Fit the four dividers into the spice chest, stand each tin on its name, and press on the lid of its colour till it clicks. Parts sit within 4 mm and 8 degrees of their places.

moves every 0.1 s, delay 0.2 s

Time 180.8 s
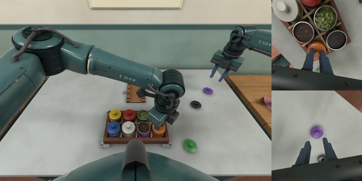C546 R604604372500600501571501429032e608538297 L525611309501600500570499571015e452536315 E500546

hold
R500502500 L499499500
R500512500 L497488500
R500523501 L492476501
R500528501 L478472502
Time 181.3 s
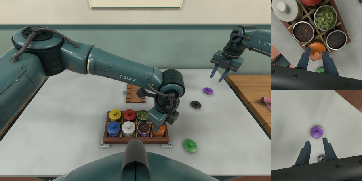C546 R604604372500600501571501429032e608539297 L524611309500600500570500571032e451535315 E500546

R500526500 L463475503500500500540
R499516500 L453480503500500500540
L450484503499500500540
R500500500 L450488503499500500534
L449490503e451492485
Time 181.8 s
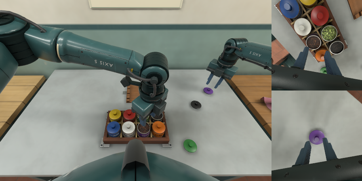C546 R603616372500600501571501429032e607544298 L508598311501600501570499571051e431528313 E500546

L449492503e450493481
L450493503e453496478
L448494504
L448494504
L448495504
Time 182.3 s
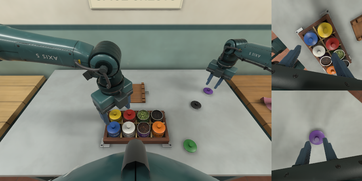C546 R604616372500600501571501429032e607544298 L481593313501600500571499571080e404526302 E500546

L449496504
L450497503
L449498503e465505460
L449498504
L449499504500500500500
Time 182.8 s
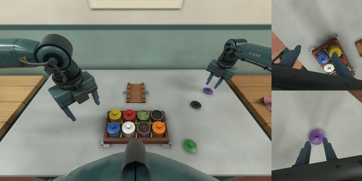C546 R604616372500600501571501429032e607544298 L454591315501600500570499571080e383529283 E500546

L449501504
L450503504
L457507504
L468509503
L482507502
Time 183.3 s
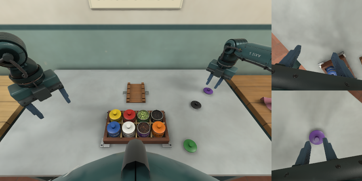C546 R604616372500600501571501429032e607544298 L427592317501600500570499571080e371535264 E500546

hold
L499500500
hold
R500502500 L500500500
R499510499
R498518499
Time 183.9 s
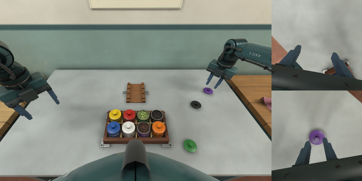C546 R604616372500600501571501429032e607544298 L420594317500600500570500571080e370536261 E500546

R499519499
R500515500
R500509500
R500504500
hold
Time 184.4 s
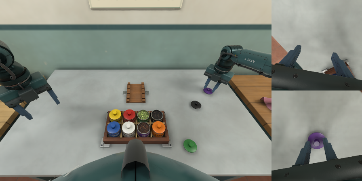C546 R603624372500600501571501429032e605548299 L420594317500600500570500571080e370536261 E500546

hold
R500500500500500500468
hold
hold
hold
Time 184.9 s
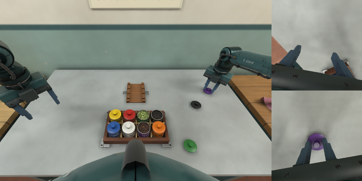C546 R603624372500600501571501429020e605549299 L420594317500600500570500571080e370536261 E500546

hold
hold
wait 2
R496488497
R490476493
R477472484
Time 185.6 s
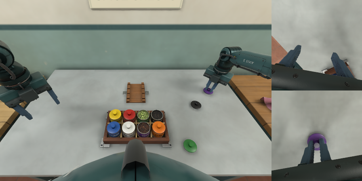C546 R603623371500600501571501429015e606548298 L420594317500600500570500571080e370536261 E500546

R464478476e516480487 Le500501500
R458483472e513482488
R456485470
R455487470
R455489470
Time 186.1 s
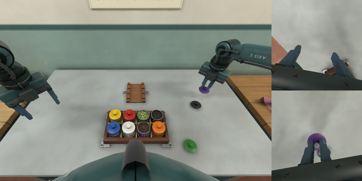C546 R585611360500600502571501429015e614538292 L420594317500600500570500571080e370536261 E500546

R454490469
R455490470
R455490470
R454491470e491491508
R454492470e487489511
